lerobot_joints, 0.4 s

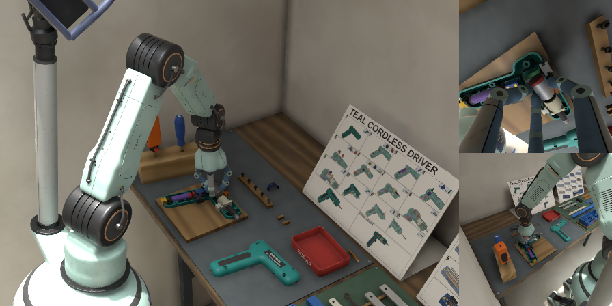R joints -26 22 118 -13 35 97, 363 170 40, 0 -7 -100, 49 -87 6, 22, tips 0 -12 146, 28 14 149, -10 8 147. Torso joints 256. Base. Camera -339 -1124 1263, 41 69 -59, 86 -51 0
{"j1.pos": -25.9, "j2.pos": 21.7, "j3.pos": 117.9, "j4.pos": -12.7, "j5.pos": 34.8, "j6.pos": 97.2, "grip.pos": 16, "thumb_x.pos": 0.0, "thumb_y.pos": -12.4, "thumb_z.pos": 145.7, "index_x.pos": 28.2, "index_y.pos": 14.5, "index_z.pos": 148.5, "middle_x.pos": -10.4, "middle_y.pos": 7.6, "middle_z.pos": 146.8, "t1.pos": 255.7, "forward.pos": 0.0, "left.pos": 0.0, "turn_left.pos": 0.0}

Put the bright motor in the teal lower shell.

{"j1.pos": -23.7, "j2.pos": 20.9, "j3.pos": 119.6, "j4.pos": -7.1, "j5.pos": 31.2, "j6.pos": 90.5, "grip.pos": 4, "thumb_x.pos": 0.0, "thumb_y.pos": -6.5, "thumb_z.pos": 142.9, "index_x.pos": 11.5, "index_y.pos": 3.3, "index_z.pos": 141.9, "middle_x.pos": -3.1, "middle_y.pos": 8.7, "middle_z.pos": 144.4, "t1.pos": 255.7, "forward.pos": -0.1, "left.pos": 0.0, "turn_left.pos": 0.0}
